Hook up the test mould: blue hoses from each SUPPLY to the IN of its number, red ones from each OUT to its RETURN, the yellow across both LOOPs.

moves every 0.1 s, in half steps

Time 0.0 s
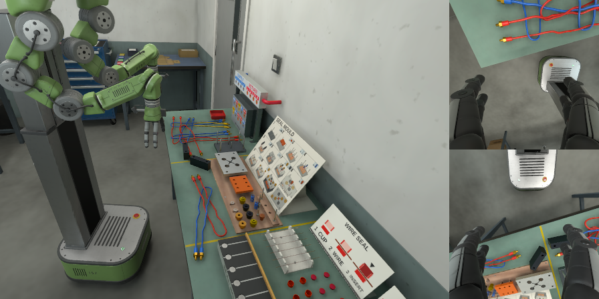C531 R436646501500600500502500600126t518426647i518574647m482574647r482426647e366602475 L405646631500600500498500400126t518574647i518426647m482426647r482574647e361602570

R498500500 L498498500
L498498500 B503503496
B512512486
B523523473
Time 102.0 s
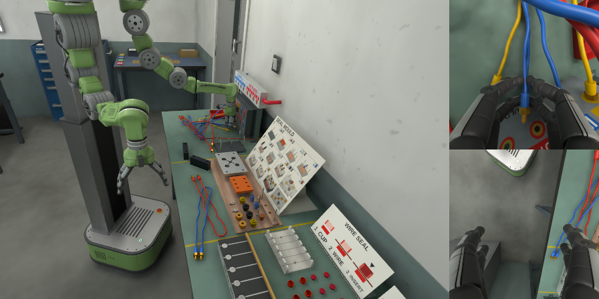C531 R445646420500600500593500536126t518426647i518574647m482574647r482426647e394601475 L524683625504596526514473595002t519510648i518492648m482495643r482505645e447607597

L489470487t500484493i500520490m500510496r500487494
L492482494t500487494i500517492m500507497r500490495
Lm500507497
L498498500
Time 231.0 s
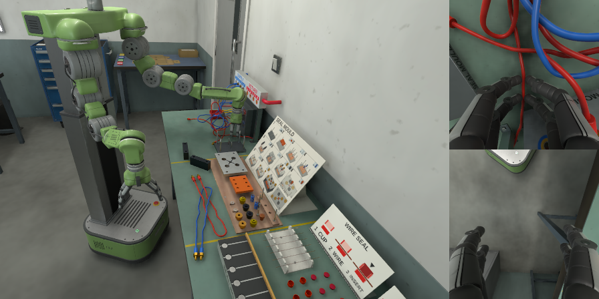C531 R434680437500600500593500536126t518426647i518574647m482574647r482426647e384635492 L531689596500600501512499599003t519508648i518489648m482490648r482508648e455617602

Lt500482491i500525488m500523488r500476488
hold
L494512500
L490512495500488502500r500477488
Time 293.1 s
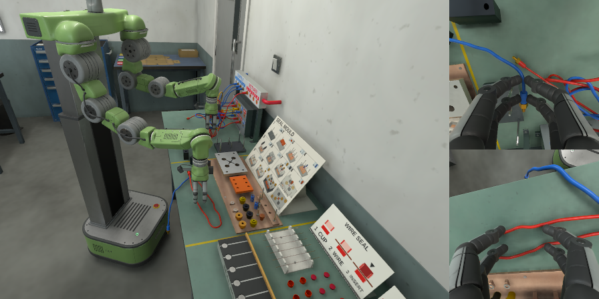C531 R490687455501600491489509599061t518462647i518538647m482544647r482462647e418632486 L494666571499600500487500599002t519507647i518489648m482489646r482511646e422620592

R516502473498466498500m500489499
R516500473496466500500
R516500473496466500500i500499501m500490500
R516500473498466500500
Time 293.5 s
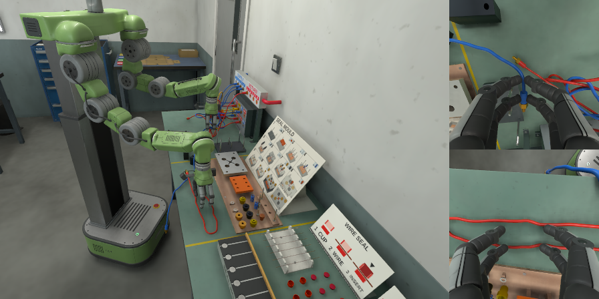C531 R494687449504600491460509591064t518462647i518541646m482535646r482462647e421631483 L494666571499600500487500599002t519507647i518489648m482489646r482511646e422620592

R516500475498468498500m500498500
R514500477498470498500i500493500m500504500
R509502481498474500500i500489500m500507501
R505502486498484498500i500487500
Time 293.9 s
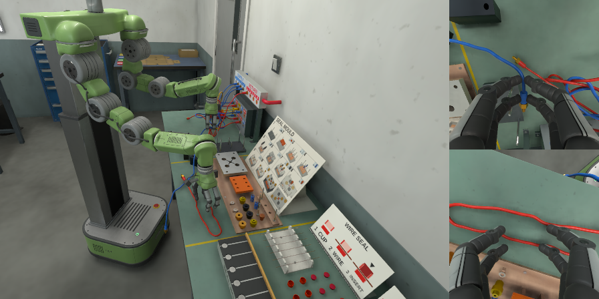C531 R497687444505600492442509581068t518462647i518545647m482533646r482462647e424628480 L494666571499600500487500599002t519507647i518489648m482489646r482511646e422620592

Ri500487500
Ri500485500m500502500
Ri500484499
Ri500484499
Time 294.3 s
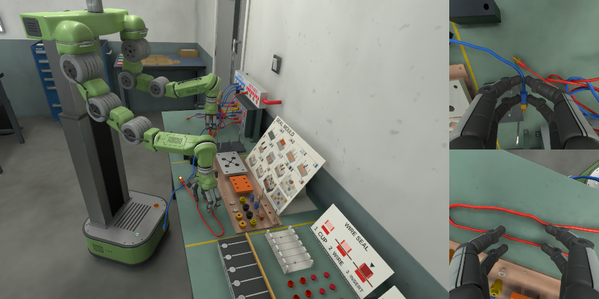C531 R498687443506600493439509579065t518462647i518542647m482538647r482462647e424628479 L494666571499600500487500599002t519507647i518489648m482489646r482511646e422620592

hold
Ri500493499
Ri500505500m500498500
Ri500508501
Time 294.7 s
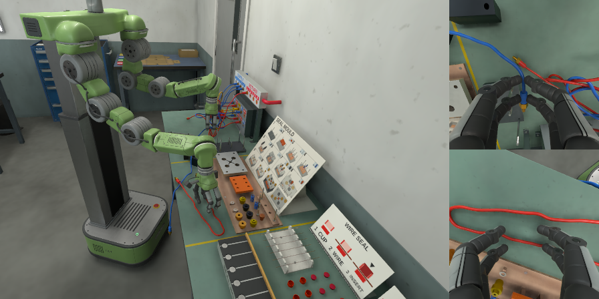C531 R498687443506600493439510578052t518462647i518529646m482540647r482462647e424628479 L494666571499600500487500599002t519507647i518489648m482489646r482511646e422620592

Ri500508501m500497500
hold
Ri500502500m500497500
hold
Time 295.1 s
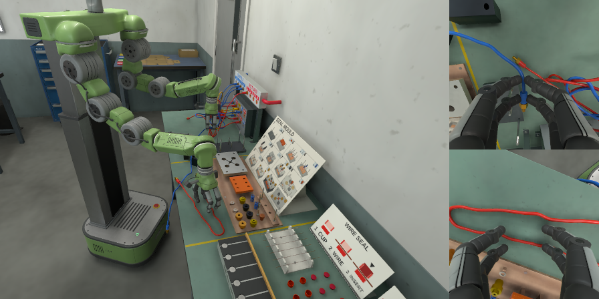C531 R498687443506600492439510578060t518462647i518537647m482540646r482462647e424628479 L494666571499600500487500599002t519507647i518489648m482489646r482511646e422620592

Rm500496500
hold
hold
hold
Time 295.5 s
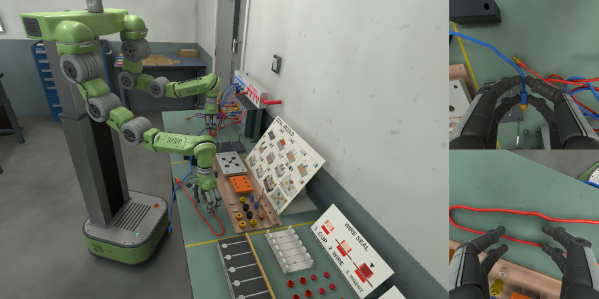C531 R498687443506600492439510578060t518462647i518538647m482539646r482462647e424628479 L494666571499600500487500599002t519507647i518489648m482489646r482511646e422620592

Rm500495500
hold
hold
hold
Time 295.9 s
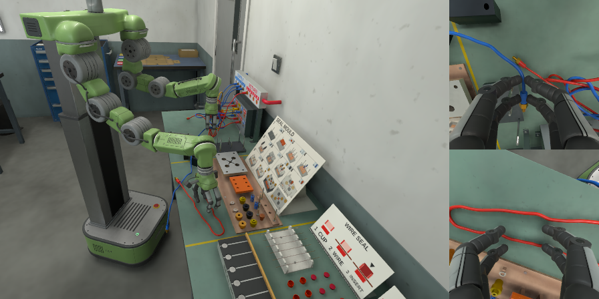C531 R498687443506600492439510578060t518462647i518538647m482539646r482462647e424628479 L494666571499600500487500599002t519507647i518489648m482489646r482511646e422620592

Rm500495500
hold
Rm500494500
hold
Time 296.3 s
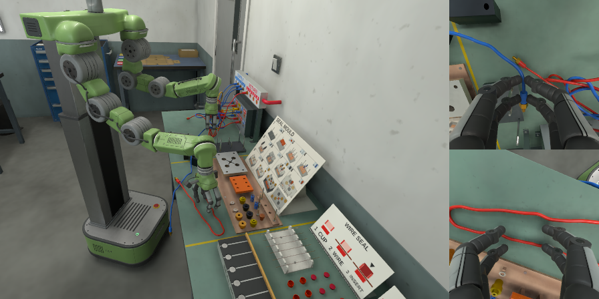C531 R498687443506600493439510578060t518462647i518538647m482539646r482462647e424628479 L494666571499600500487500599002t519507647i518489648m482489646r482511646e422620592

L502498502
L513498509500494500500
Rm500494500 L527500516500490500500
L539500521500488500500
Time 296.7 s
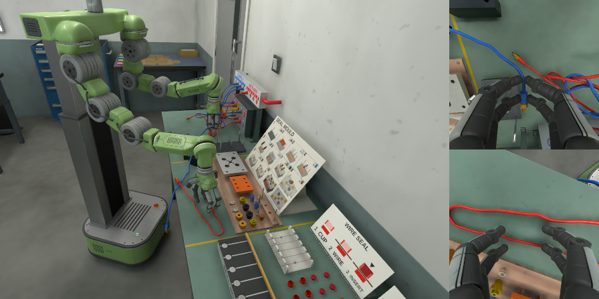C531 R498687443506600493439510578060t518462647i518538647m482538647r482462647e424629479 L497666573499600500483500599002t519507647i518489648m482489646r482511646e425619592

L545500525500486500500
L547500525502488500500
L547500525504492500500
L547500523504496498500
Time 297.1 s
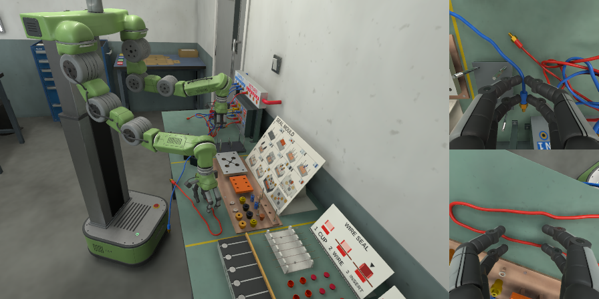C531 R498687443506600492439510578060t518462647i518538647m482538647r482462647e424629479 L508666578498600501475498597002t519507647i518489648m482489646r482511646e435617592

L545502523504496498500
L537502518504498500500
L527502512504498500500
L514500507
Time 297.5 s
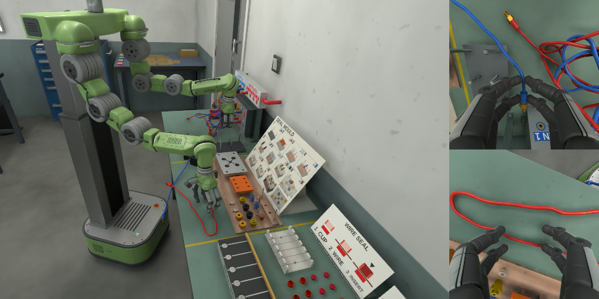C531 R498687443506600492438510578060t518462647i518538647m482538647r482462647e423629479 L517667582497600504473495596002t519507647i518489648m482489646r482511646e443615592

hold
hold
hold
hold
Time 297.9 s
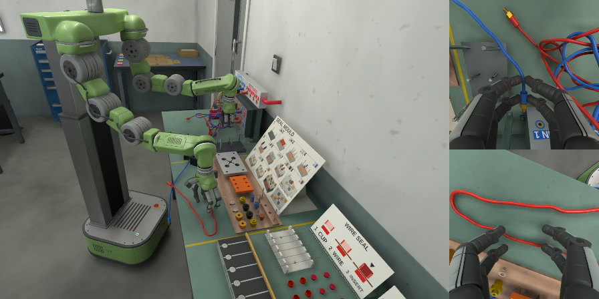C531 R498687443506600493438510578060t518462647i518538647m482538647r482462647e423629479 L517667583497600504472495596002t519507647i518489648m482489646r482511646e443615592

hold
L498500498
hold
hold
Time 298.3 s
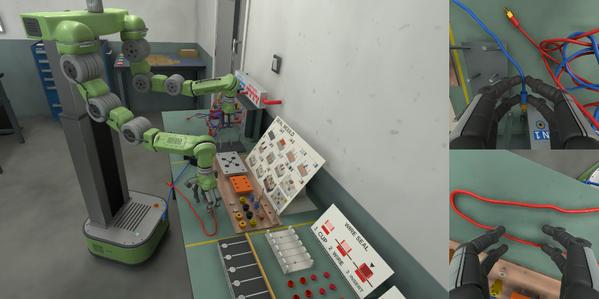C531 R498687443506600493438510578060t518462647i518538647m482538647r482462647e424629479 L517667582497600504472495596002t519507647i518489648m482489646r482511646e443615592

hold
hold
hold
hold
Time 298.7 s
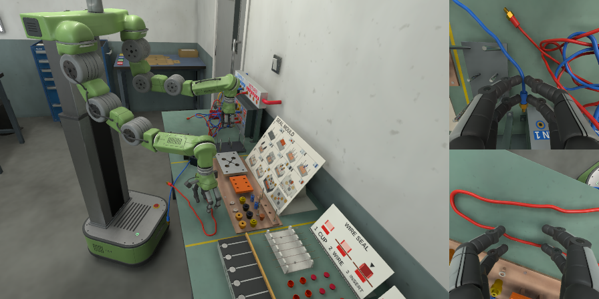C531 R498687443506600493438510578060t518462647i518538647m482538647r482462647e424629479 L517667582497600504472495596002t519507647i518489648m482489646r482511646e443615592

hold
hold
hold
hold
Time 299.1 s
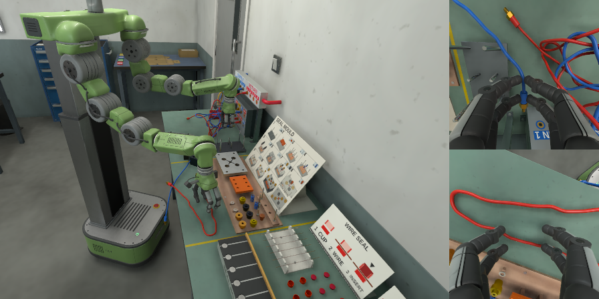C531 R498687443506600493438510578060t518462647i518538647m482538647r482462647e424629479 L517667582497600504472495596002t519507647i518489648m482489646r482511646e443615592

hold
hold
hold
hold
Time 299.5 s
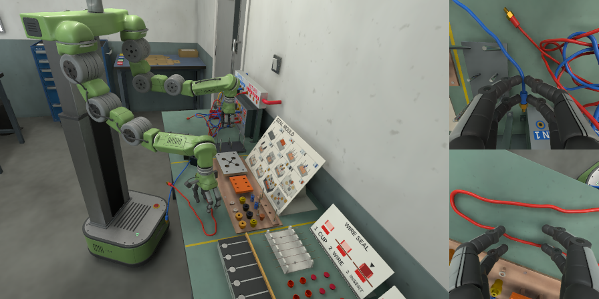C531 R498687443506600493438510578060t518462647i518538647m482538647r482462647e424629479 L517667582497600504472495596002t519507647i518489648m482489646r482511646e443615592

hold
Rm500494499
hold
hold
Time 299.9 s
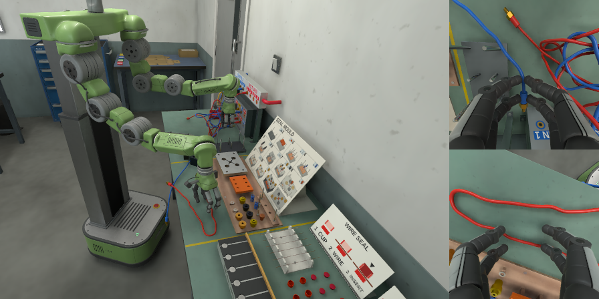C531 R498687443506600492439510578060t518462647i518538647m482537646r482462647e423629479 L517667582497600504472495596002t519507647i518489648m482489646r482511646e443615592

hold
hold
Rm500496500
Re502496500 Le504510498
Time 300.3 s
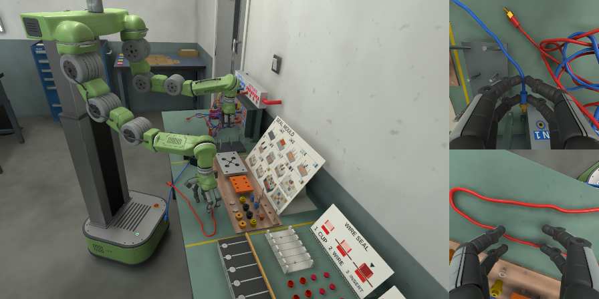C531 R498687443506600492439510578060t518462647i518538647m482536646r482462647e423629480 L517667582497600504472495596002t519507647i518489648m482489646r482511646e443615592

Rm500497501
Rm500500501
Rm500502501
Rm500503500
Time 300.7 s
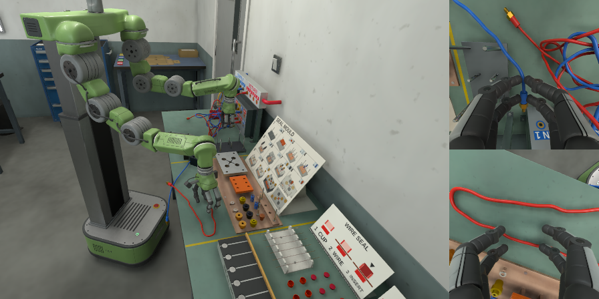C531 R498687443506599492439510578060t518462647i518538647m482534647r482462647e423628480 L517667582497600504472495596002t519507647i518489648m482489646r482511646e443617592

hold
Rm500504500
Rm500505500
hold
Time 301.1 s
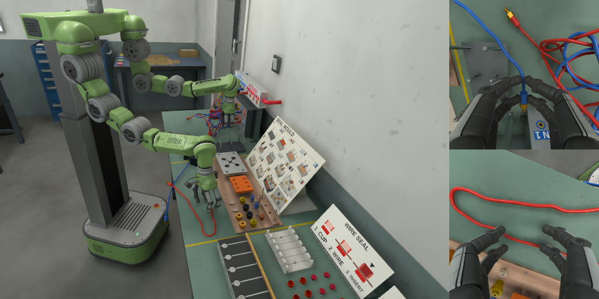C531 R498687443506599492439510579060t518462647i518538647m482535646r482462647e423628480 L517667582497600504472495596002t519507647i518489648m482489646r482511646e443617592

Rm500505501
Rm500505501
Rm500506501
hold
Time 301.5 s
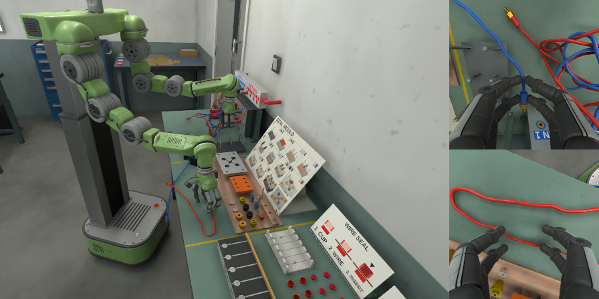C531 R498687443507599492439510579060t518462647i518538647m482536646r482462647e423628480 L517667582497600504472495596002t519507647i518489648m482489646r482511646e443617592

hold
Rm500507501
hold
hold
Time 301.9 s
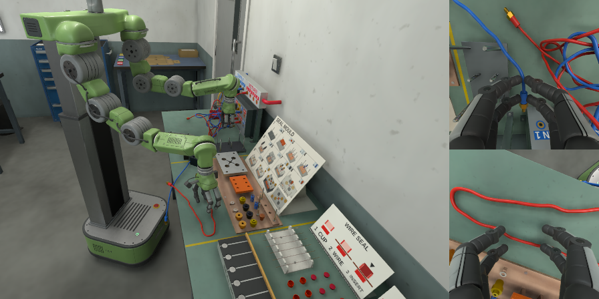C531 R498687443507599492439510579060t518462647i518538647m482536647r482462647e423628480 L517667582497600504472495596002t519507647i518489648m482489646r482511646e443617592

Rm500507500
Rm500508500
hold
hold
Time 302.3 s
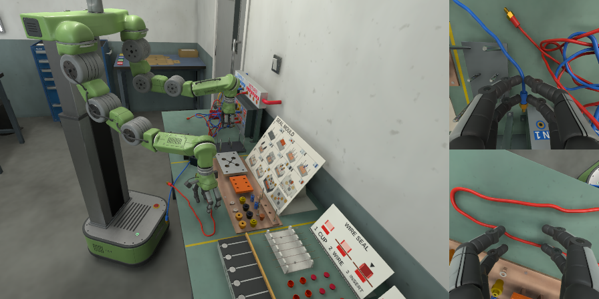C531 R498687443507599492439510579060t518462647i518538647m482538646r482462647e423628480 L517667582497600504472495596002t519507647i518489648m482489646r482511646e443617592

hold
hold
hold
hold
